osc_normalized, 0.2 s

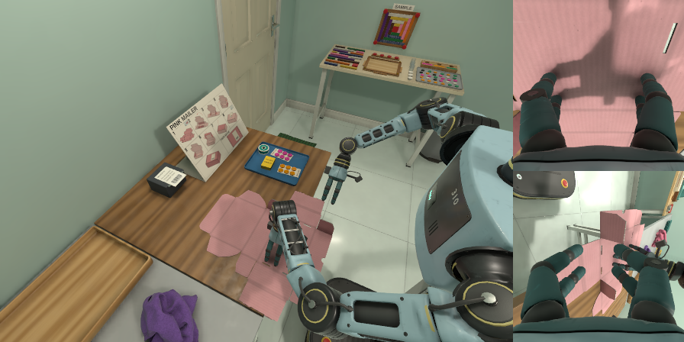R 339 -208 844, 2 74 -67, 2 67 74, 41, tips 18 -28 131, 19 28 131, -19 28 131, -19 -28 131. L 454 29 775, 0 1 -100, 2 100 1, 112, tips 19 66 132, 19 -66 131, -19 -66 131, -19 66 131. Base. Camera 343 461 1636, 29 -62 -72, -90 -43 0

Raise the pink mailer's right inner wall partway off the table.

[0.038, -0.151, -0.198, 0.000, 0.000, 0.000, 0.28, 0.000, 0.000, 0.000, 0.000, 0.000, 0.000, 0.000, 0.000, 0.000, 0.000, 0.000, 0.000, 0.000, -0.002, 0.000, 0.000, 0.000, 0.000, -0.80, 0.000, 0.002, -0.006, 0.000, 0.000, 0.000, 0.000, 0.000, 0.000, 0.000, 0.000, 0.000, 0.000, 0.000, 0.000]
